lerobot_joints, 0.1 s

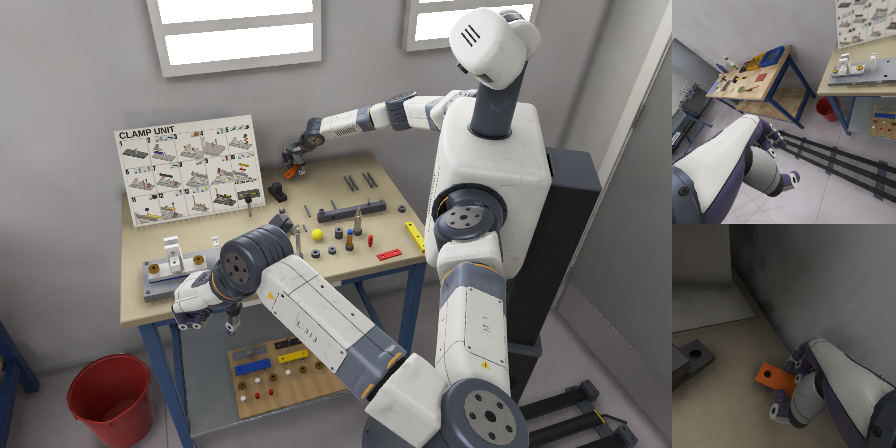R joints 49 55 -69 49 56 -34 42, 615 -593 19, 0 1 -100, 85 -53 -1, 16, tips 17 25 107, 18 67 107, 6 44 65, -10 42 58, -21 41 52. L joints 72 93 -54 121 88 -70 20, 450 400 388, 0 0 -100, -98 18 0, 25, tips 15 -19 125, 15 -75 125, 7 -43 74, -10 -40 66, -22 -39 60. Torso joints 835. Base. Camera 162 862 1015, 15 -76 -63, -98 -21 2
{"right_j1.pos": 49.4, "right_j2.pos": 54.6, "right_j3.pos": -69.4, "right_j4.pos": 49.0, "right_j5.pos": 55.7, "right_j6.pos": -33.7, "right_j7.pos": 41.8, "right_grip.pos": 17, "right_thumb_x.pos": 16.9, "right_thumb_y.pos": 24.6, "right_thumb_z.pos": 106.8, "right_index_x.pos": 17.6, "right_index_y.pos": 67.2, "right_index_z.pos": 107.5, "right_middle_x.pos": 6.4, "right_middle_y.pos": 44.5, "right_middle_z.pos": 64.5, "right_ring_x.pos": -9.6, "right_ring_y.pos": 41.7, "right_ring_z.pos": 57.6, "right_little_x.pos": -21.5, "right_little_y.pos": 40.6, "right_little_z.pos": 52.3, "left_j1.pos": 71.7, "left_j2.pos": 93.4, "left_j3.pos": -53.7, "left_j4.pos": 120.8, "left_j5.pos": 88.2, "left_j6.pos": -69.6, "left_j7.pos": 19.5, "left_grip.pos": 26, "left_thumb_x.pos": 15.5, "left_thumb_y.pos": -18.9, "left_thumb_z.pos": 124.6, "left_index_x.pos": 14.7, "left_index_y.pos": -74.8, "left_index_z.pos": 125.4, "left_middle_x.pos": 6.5, "left_middle_y.pos": -43.5, "left_middle_z.pos": 74.0, "left_ring_x.pos": -9.8, "left_ring_y.pos": -39.8, "left_ring_z.pos": 65.7, "left_little_x.pos": -21.6, "left_little_y.pos": -39.1, "left_little_z.pos": 59.6, "t1.pos": 834.6, "forward.pos": 0.0, "left.pos": 0.0, "turn_left.pos": 0.0}

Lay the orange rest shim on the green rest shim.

{"right_j1.pos": 49.5, "right_j2.pos": 55.1, "right_j3.pos": -69.3, "right_j4.pos": 49.8, "right_j5.pos": 55.5, "right_j6.pos": -34.1, "right_j7.pos": 42.1, "right_grip.pos": 12, "right_thumb_x.pos": 16.6, "right_thumb_y.pos": 25.8, "right_thumb_z.pos": 105.6, "right_index_x.pos": 17.3, "right_index_y.pos": 62.1, "right_index_z.pos": 105.6, "right_middle_x.pos": 6.4, "right_middle_y.pos": 44.6, "right_middle_z.pos": 64.5, "right_ring_x.pos": -9.8, "right_ring_y.pos": 41.1, "right_ring_z.pos": 58.1, "right_little_x.pos": -21.2, "right_little_y.pos": 40.6, "right_little_z.pos": 52.3, "left_j1.pos": 71.7, "left_j2.pos": 93.4, "left_j3.pos": -53.7, "left_j4.pos": 120.8, "left_j5.pos": 88.2, "left_j6.pos": -69.6, "left_j7.pos": 19.5, "left_grip.pos": 27, "left_thumb_x.pos": 15.4, "left_thumb_y.pos": -18.8, "left_thumb_z.pos": 124.8, "left_index_x.pos": 14.7, "left_index_y.pos": -74.6, "left_index_z.pos": 125.4, "left_middle_x.pos": 6.5, "left_middle_y.pos": -43.7, "left_middle_z.pos": 73.7, "left_ring_x.pos": -9.8, "left_ring_y.pos": -39.8, "left_ring_z.pos": 65.7, "left_little_x.pos": -21.4, "left_little_y.pos": -39.1, "left_little_z.pos": 59.6, "t1.pos": 834.6, "forward.pos": 0.1, "left.pos": 0.1, "turn_left.pos": 0.0}
